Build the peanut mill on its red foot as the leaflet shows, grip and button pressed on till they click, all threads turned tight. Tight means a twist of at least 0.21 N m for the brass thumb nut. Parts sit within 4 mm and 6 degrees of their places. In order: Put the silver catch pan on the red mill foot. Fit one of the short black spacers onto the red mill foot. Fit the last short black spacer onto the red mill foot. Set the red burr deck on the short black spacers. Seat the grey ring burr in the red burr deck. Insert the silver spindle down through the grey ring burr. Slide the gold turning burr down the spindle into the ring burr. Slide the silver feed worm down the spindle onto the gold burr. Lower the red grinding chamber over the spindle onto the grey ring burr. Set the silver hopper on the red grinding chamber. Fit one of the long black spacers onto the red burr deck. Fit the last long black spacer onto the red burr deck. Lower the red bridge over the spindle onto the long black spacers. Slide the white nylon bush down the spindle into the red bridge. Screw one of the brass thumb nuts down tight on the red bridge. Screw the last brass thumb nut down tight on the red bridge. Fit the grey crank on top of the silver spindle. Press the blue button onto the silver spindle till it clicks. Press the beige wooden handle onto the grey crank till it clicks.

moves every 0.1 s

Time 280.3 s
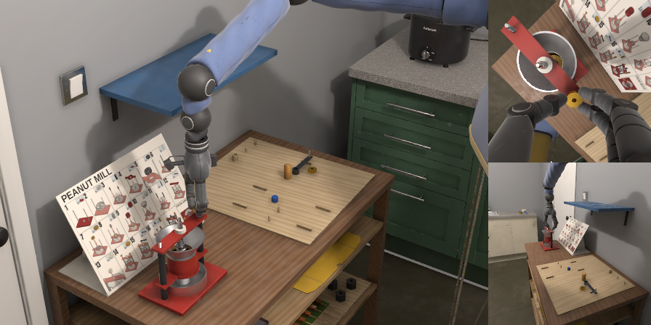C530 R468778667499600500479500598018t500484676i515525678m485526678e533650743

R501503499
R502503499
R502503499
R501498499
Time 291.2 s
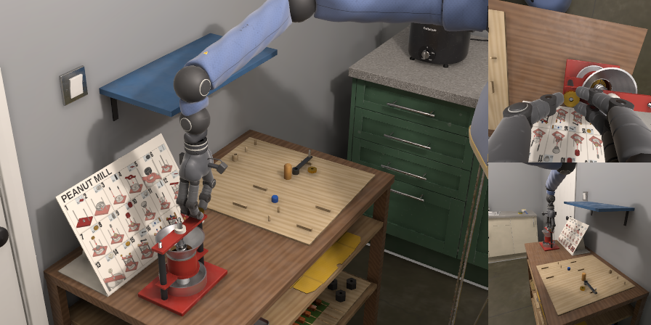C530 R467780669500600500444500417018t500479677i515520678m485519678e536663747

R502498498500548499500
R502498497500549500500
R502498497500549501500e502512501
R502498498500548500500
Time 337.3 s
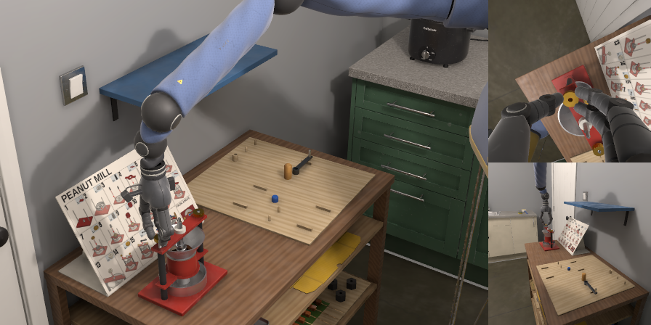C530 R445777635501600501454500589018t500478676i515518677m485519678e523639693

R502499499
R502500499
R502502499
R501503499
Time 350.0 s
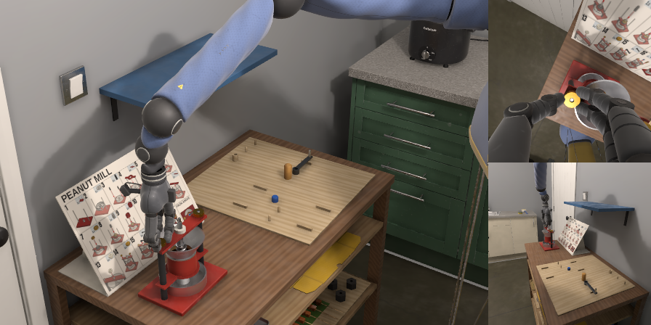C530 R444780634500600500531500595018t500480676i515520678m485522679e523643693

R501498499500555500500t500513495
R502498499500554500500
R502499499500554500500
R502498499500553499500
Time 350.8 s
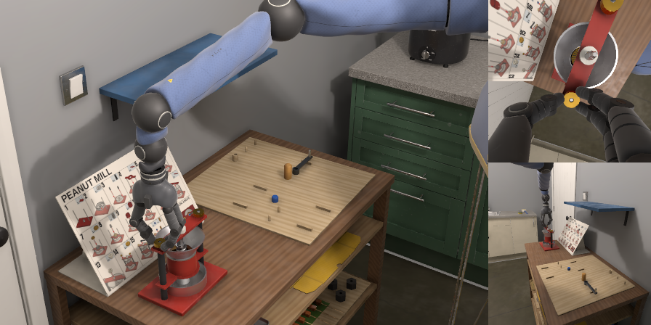C530 R444780635500600500593500464018t500480676i515520678m485521678e524660701

R502499498500551500500
R502499498500550500500
R502498498500549500500
R502498498500548500500e500513495
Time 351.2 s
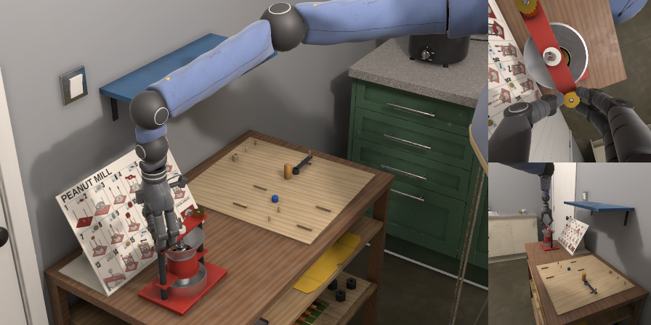C530 R445780635500600500542500409018t500480676i515520678m485521678e524668703

R502499498500548500500
R502498498500548500500
R502498498500549500500
R502499498500549500500
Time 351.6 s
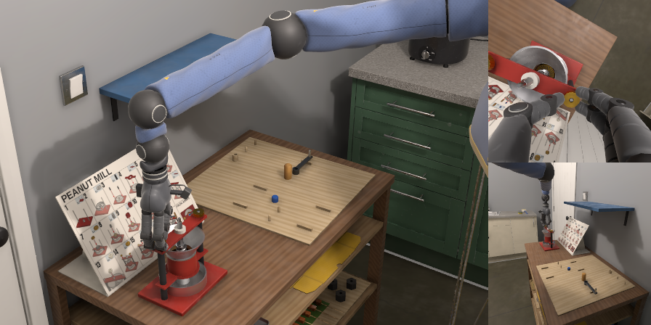C530 R445780635500600500479500402018t500480676i515520678m485521678e525673704

R501499498500548500500
R501498498500547500500
R501499497500547500500e502508495
R501499498500547500500
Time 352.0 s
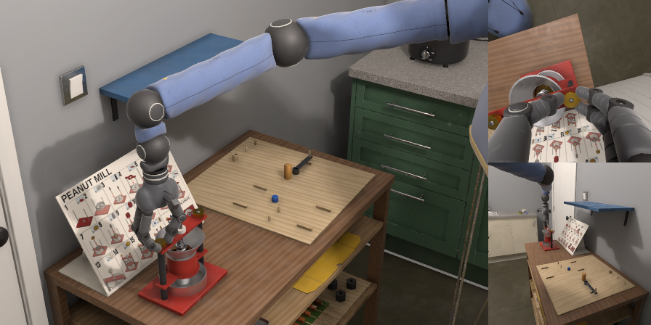C530 R445780634500600500414500449018t500480676i515520678m485521678e526678704

R501498498501546500500e500502492
R501498498501546500500e499496493
R501498498500543501500e496489495
R501498498500537501500e496481496
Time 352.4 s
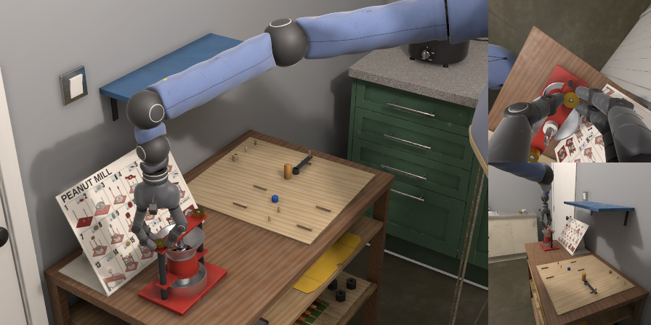C530 R445780634500600500401500515018t500480676i515520678m485521678e526676703

R501499499500522500500
R501498499
hold
hold
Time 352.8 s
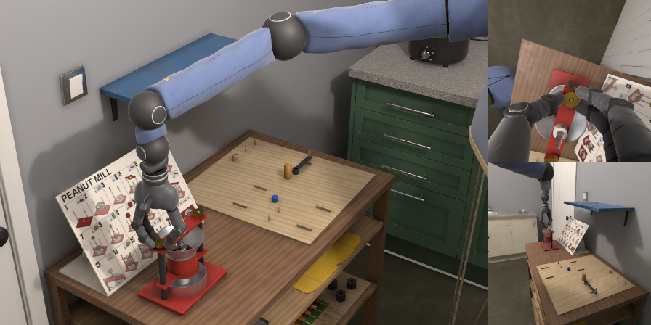C530 R445781634500600500406500534018t500480676i515520678m485521678e525673703

Rt500511496i500493497m500491497e499495495
R501497499500498500500t500504499i500498499m500497499
R501497499500490500500t500499500i500501500m500501500
R502497500500480500500t500498500i500502500m500502500
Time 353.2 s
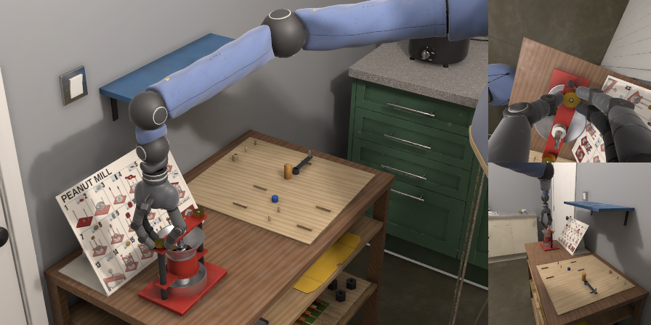C530 R445780634500600500404500528020t500478677i515521678m485522678e525671703

R502496500500467501500t500497500i500503500m500503500e497489496
R501495500500456501500t500496500i500504500m500504500e497485495
R501495500500452500500t500493500i500506500m500506500e498486493
R501497500500450500500m500504500e498489493
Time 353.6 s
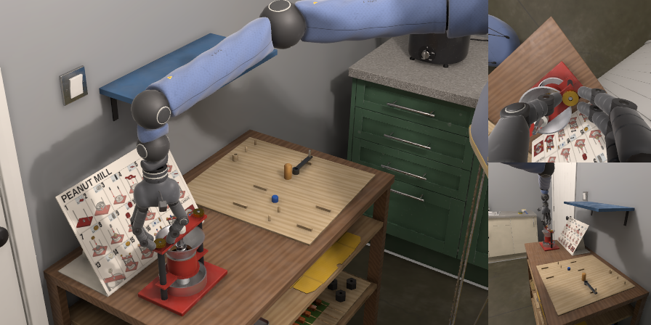C530 R445779634500600500405500468029t500474677i515525678m485526679e524664703

R501499500500450500500t500497500
R500498499500451500500e498488490
R501499499500450500500
R501498499500449500500
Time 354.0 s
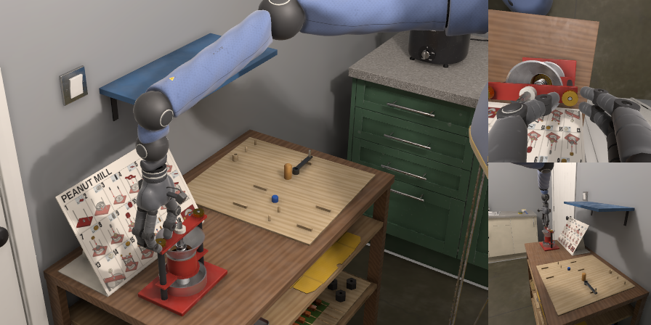C530 R445779635500600500454500411035t500470677i515528678m485528679e523658701

R501498499500449501500e497484489
R500498499500449501500
R500498500500448500500
R501500499501447500500
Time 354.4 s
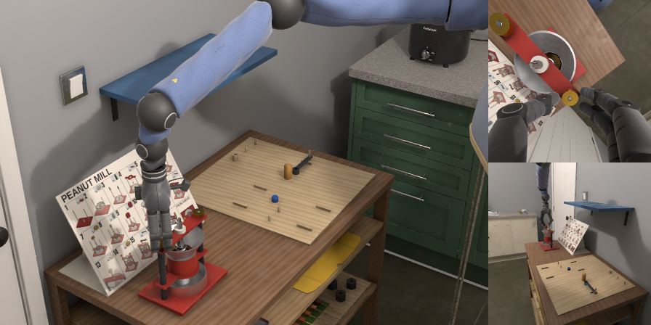C530 R445780635501600499531499405035t500470677i515528678m485528679e523650698

R499497498500446501500e500481483
R500498498500446501500
R501497499500446500500
R501497497500446500500
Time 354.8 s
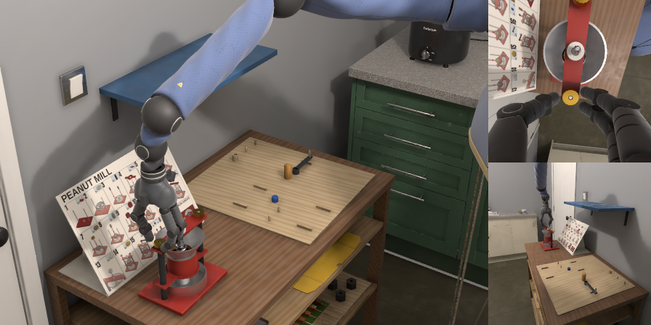C530 R444779634500600500591499459035t500470677i515528678m485528679e523640693

R501499498500444501500
R501499498500443501500e501483479
R502498497500444500500
R502498497501446501500
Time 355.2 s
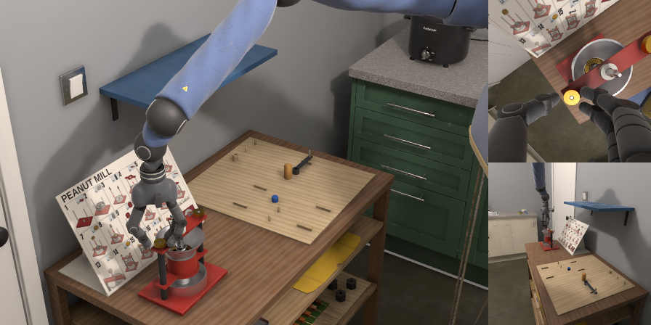C530 R444779634500600500595500532035t500470677i515528678m485528679e524631685

R502499498500449501500e501494484
R502498499500451500500e500501492
R502499500500453500500e499506497
R502500500500453500500e499507498
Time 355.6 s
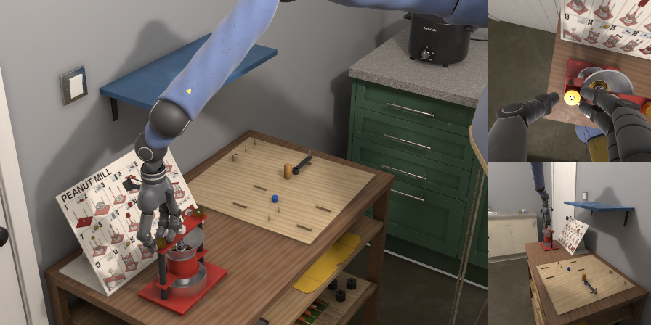C530 R445779634500600500537500593035t500470677i515528678m485528679e525628681

R502499499500453500500e499507498
R502500499500453500500e499508498
R502501499500453501500e499507498
R503501499500453501500e499506498
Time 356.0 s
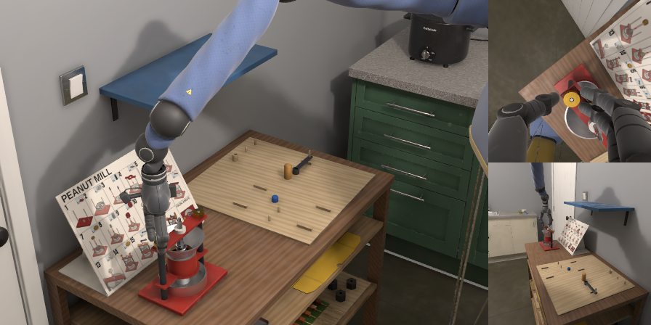C530 R445780634500600500466500594035t500470677i515528678m485528679e525628682

R502500500500455500500e499507498
R502500500500471500500e498510498
R502499499500489500500
hold
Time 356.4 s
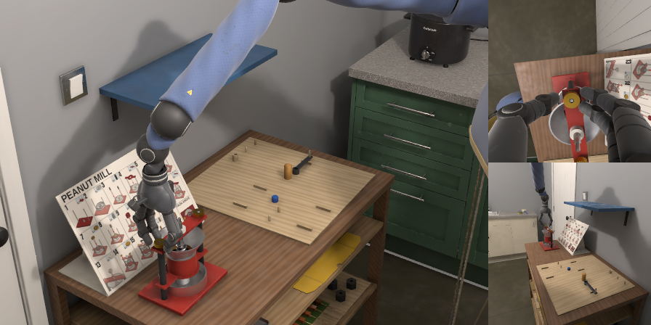C530 R445780634500600500428500570035t500470677i515528678m485528679e525628682

R501498499
R501499499t500504500i500497500m500495500
R501499499501502500500t500506500i500495500m500494500
R501499499501503500500t500506500i500495500m500494500e499511502
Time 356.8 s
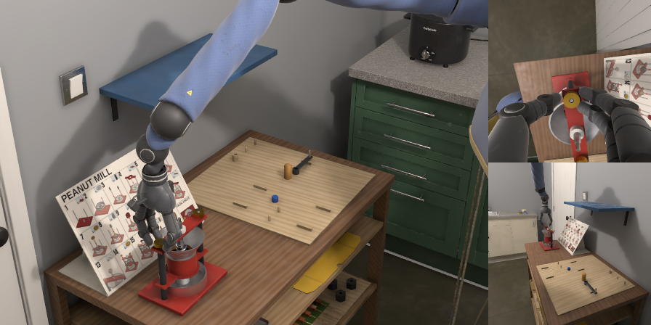C530 R445780634500600500429500571027t500475677i515525678m485524679e525628682

R501498499500503500500t500506500i500495500m500494500
R501498500500505500500t500506500i500495500m500499499
R501498498500510500500t500506500i500495500
R501499498500517500500t500501499i500495500m500500499
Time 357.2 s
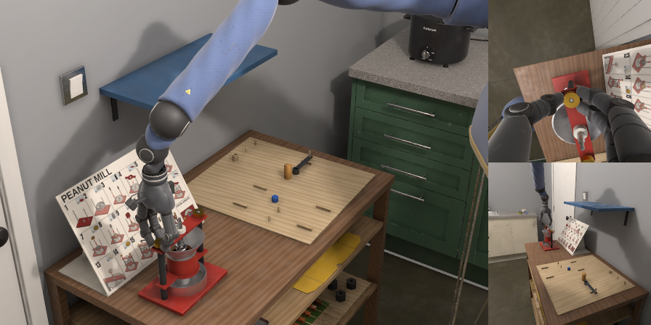C530 R445780634500600500439500579021t500479678i515521679m485524678e524630684

R500499499500529500500t500504498i500498499m500494499
R500499499500540500500t500509496i500494497m500489497
R501499499500549500500t500515495i500492497m500486496
R501499499500555500500t500515495i500491497m500486496
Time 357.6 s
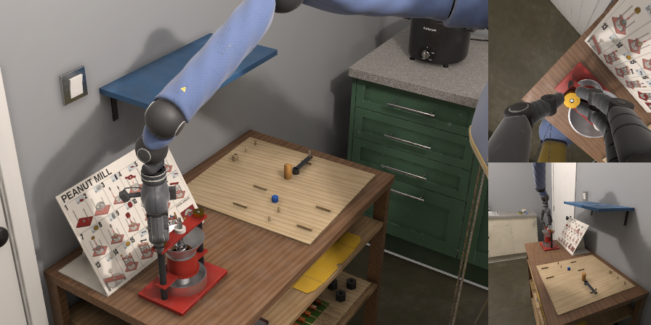C530 R444781634500600500499500600018t500480677i515519678m485523678e523637689

R501498499500557500500
R501498499500556500500
R502499500500554500500
R502499499500553500500
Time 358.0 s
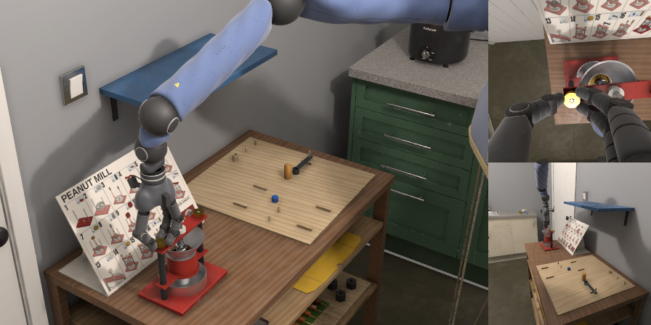C530 R444781634500600500567500574018t500480677i515519678m485522679e523647696

R502499499500553499500
R502499499500553499500
R503499499500552500500
R503499498500551500500e501518500
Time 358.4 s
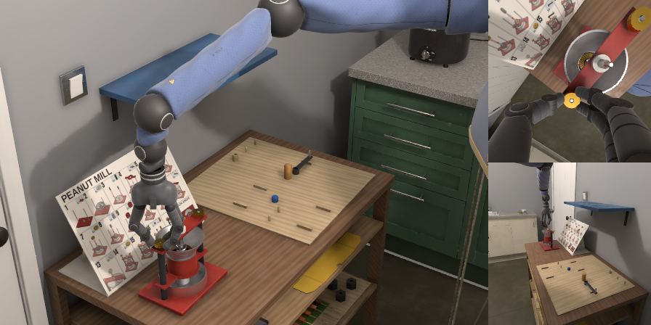C530 R444781635500600500600500503018t500480677i515519678m485522679e523656700

R503499498500551500500
R502499498500551500500
R502499497500550500500
R502499497500550500500
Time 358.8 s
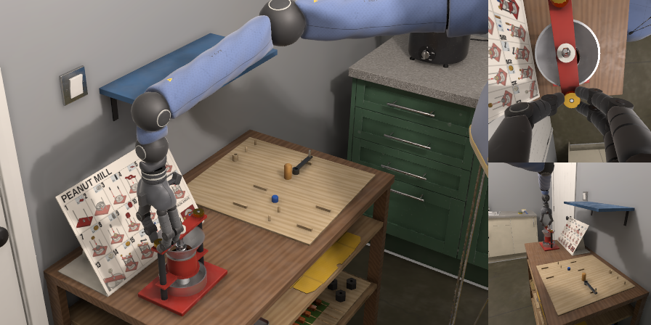C530 R444781635500600500566500425018t500480677i515519678m485522679e524663702

R502499497500550500500
R502499497500550500500
R502499497500549500500
R501499497500549500500e501512494
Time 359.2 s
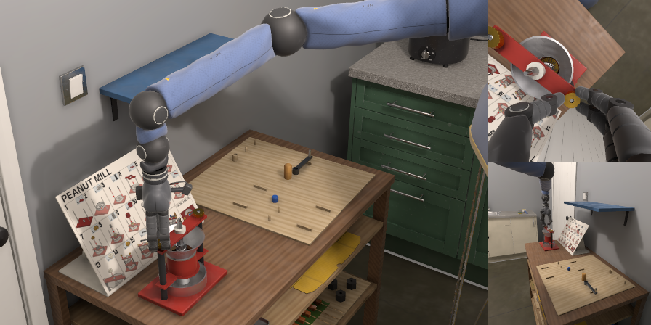C530 R445781635500600500497500400018t500480677i515519678m485522679e525670703

R501499497500549500500
R501499497500548500500
R501499497500548500500
R501499497500548500500
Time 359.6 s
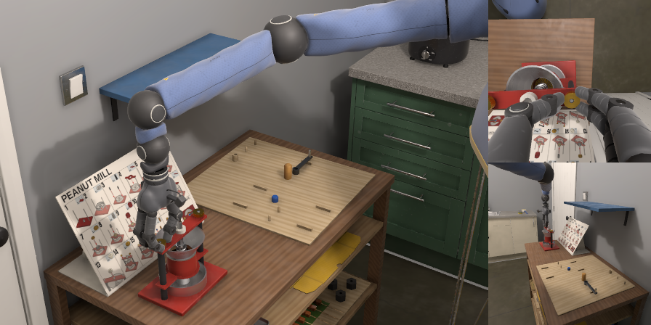C530 R446781635501600500437500422018t500480677i515519678m485522679e526675703

R500499498500548501500
R500499498500548501500e501507496
R500499498500547500500e500502493
R500499498500546500500e499501492
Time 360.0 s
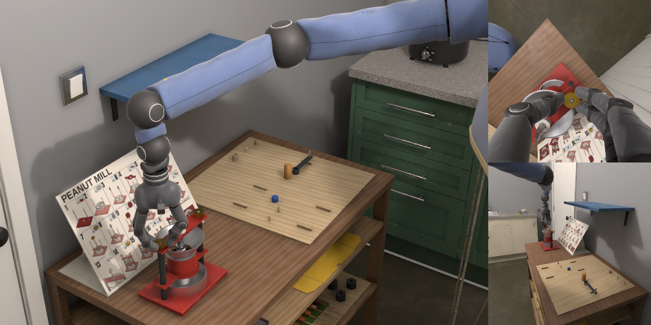C530 R446781634500600500401500484018t500480677i515519678m485522679e526678703

R500499498501546500500e500501492
R501499499501540500500e500499494
R501499499500523501500
R501499500e498497496
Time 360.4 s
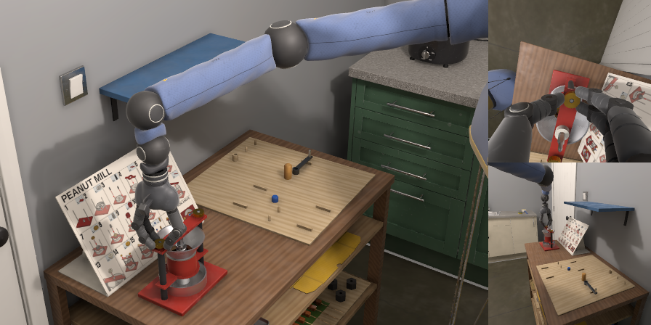C530 R445781633500600500408500539018t500480677i515519678m485522679e526678703

R501498500500501500500e498496493
R501499500e499499493
hold
hold
R502498500t500508497i500495499m500492498
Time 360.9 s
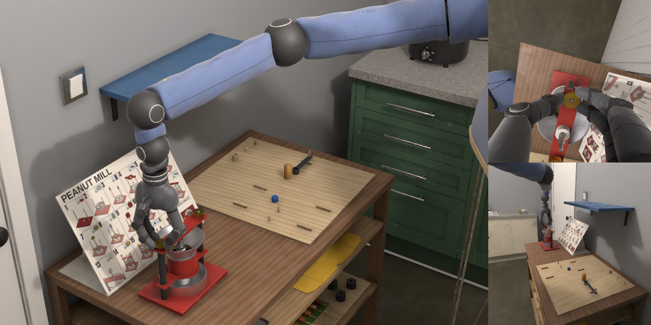C530 R445781633500600500408500540018t500480677i515519678m485522679e526677703

R502497500500497500500t500501500i500499500m500499500e498494495
R501497500501489500500t500499500i500501500m500501500e499491494
R501496500501480501500t500498500i500502500m500502500
R501495500500467501500t500497499i500503499m500504499
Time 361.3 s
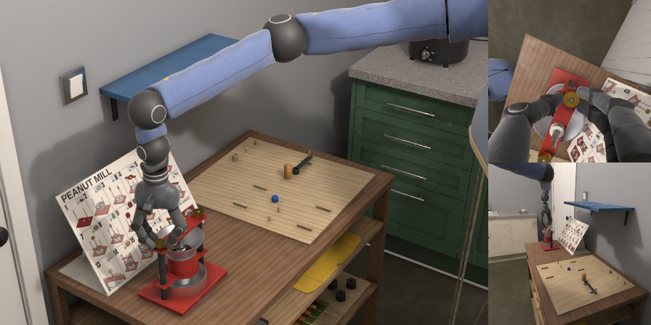C530 R445780634500600500402500518023t500477677i515522679m485524679e525674703

R501495500500456500500t500493499i500506499m500506499
R501496500500451500500t500491499i500508499m500504499e497486494
R501498499500450500500t500495500i500505500m500502500e497486493
R501498499500450500500
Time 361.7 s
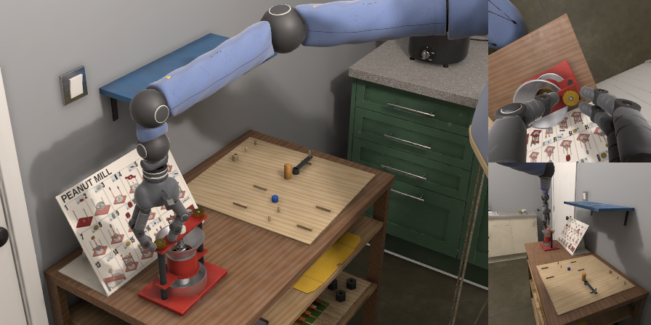C530 R445779634500600500415500447036t500470677i515528678m485528678e525668703

R501499499500450500500
R500498500500450501500
R500498500500451500500e499486492
R500498500500451500500
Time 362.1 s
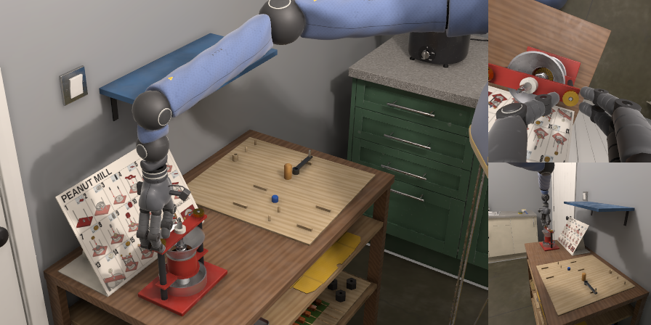C530 R445779635500600500475500403035t500470677i515528678m485528678e524662703

R500497498500450500500
R501499498500450500500
R500498498500450501500e498484489
R500498499500449501500
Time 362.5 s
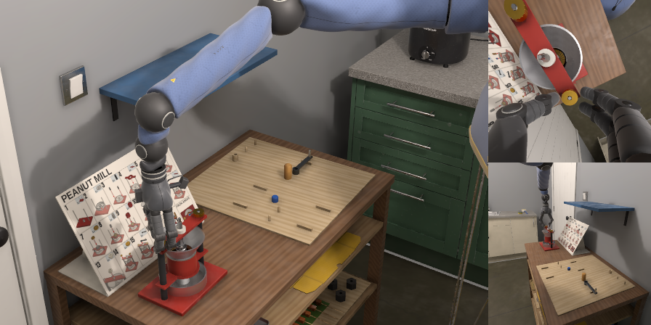C530 R444779634500600499550500413035t500470677i515528678m485528678e523655700

R500497499500448500500
R501498499501448500500
R500499498500447501500
R501499497500446501500e500483483
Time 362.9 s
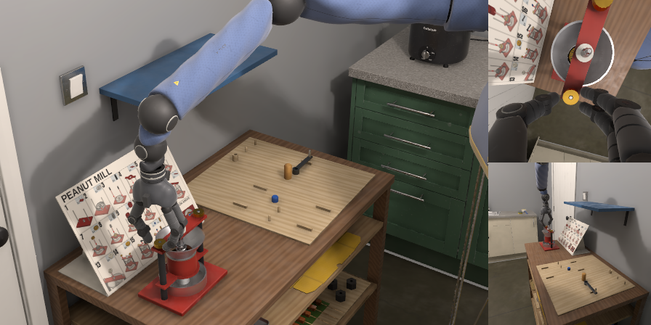C530 R444780634500600500597500476035t500470677i515528678m485528678e523647696

R501498498500446500500
R501497497500446500500
R502499498500445501500
R502498498500445501500
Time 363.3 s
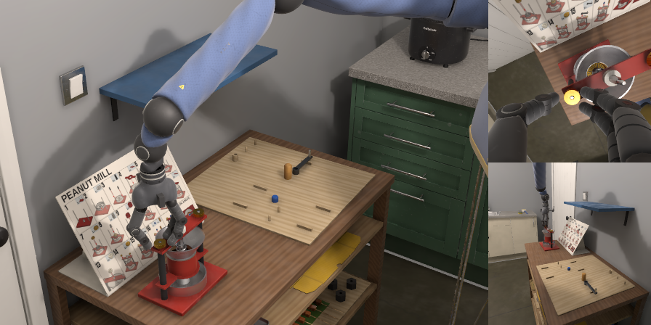C530 R444779634500600500583500556035t500470677i515528678m485528678e523637690

R502498498500446500500
R502498498500446500500e502485476
R502499498500448501500
R502498499500451501500e501495488
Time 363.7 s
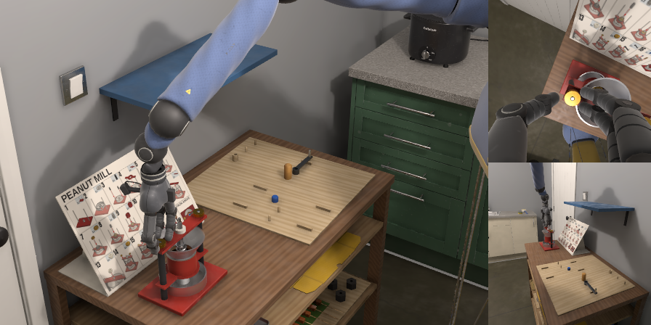C530 R445779633500600500516500599035t500470677i515528678m485528678e525628682

R503498500500453500500e499505496
R503501501500453500500e499507499
R502502500500453500500e499508498
R502501500500453500500e499507497
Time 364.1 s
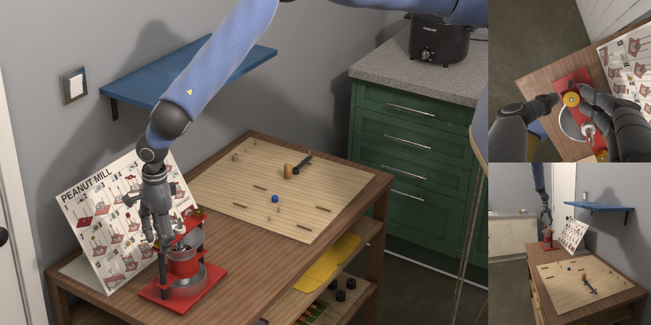C530 R445780634500600500446500584035t500470677i515528678m485528678e525628682

R502501499500455500500e499508498
R502500499500471501500
R502499499500489501500
hold
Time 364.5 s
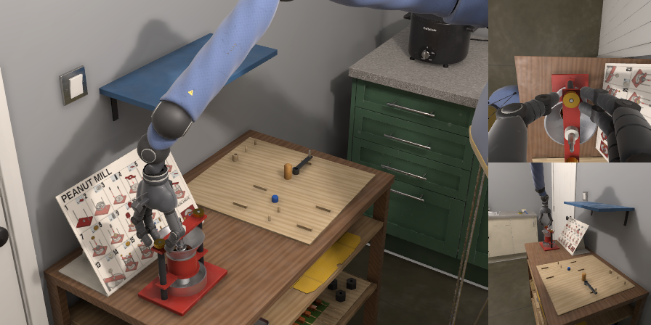C530 R445781634499600500420500560035t500470677i515528678m485528678e525627682

hold
R501499499500502500500t500504500i500498501m500496500e498512502
R501499499500503500500t500505500i500496501m500495500e497515503
R501499500501504499500t500505500i500496500m500495500e499511501
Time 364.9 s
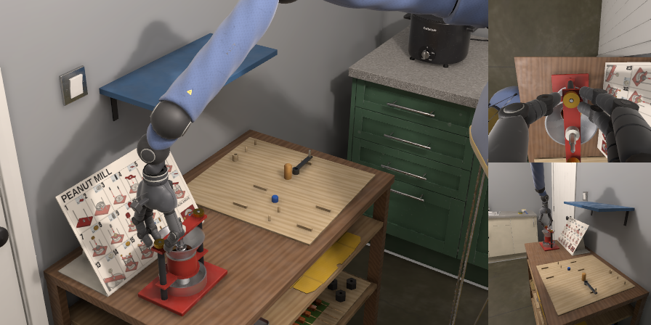C530 R445781634500600500422500563029t500474677i515526679m485525678e525629684

R501498499501506500500t500505500i500494500m500494500
R501498498500511500500t500505500i500494500m500495500
R501498498500517500500t500505500i500495500m500498500
R501498499500529500500t500501500i500494500m500499499
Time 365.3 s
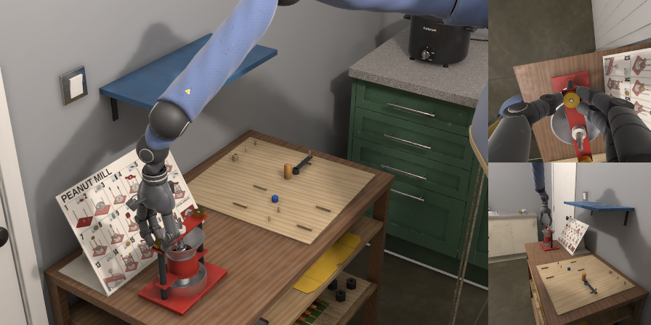C530 R445781634500600500433500574022t500478677i515521679m485523679e524631685

R500499499500541500500t500502499i500498499m500496498
R500499499500550500500t500507497i500496498m500492497
R501499499500556500500t500512496i500493497m500489497
R501499499500557500500t500514495i500490497m500486496
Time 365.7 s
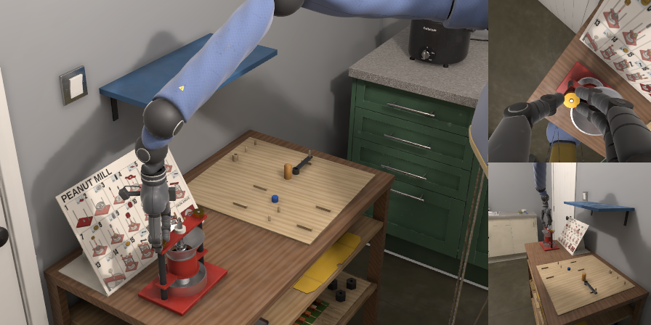C530 R444781634500600500500500600018t500479676i515519678m485523678e523640691

R501499499500556500500i500491497
R502498499500554500500
R502498499500553500500
R502499498500553499500
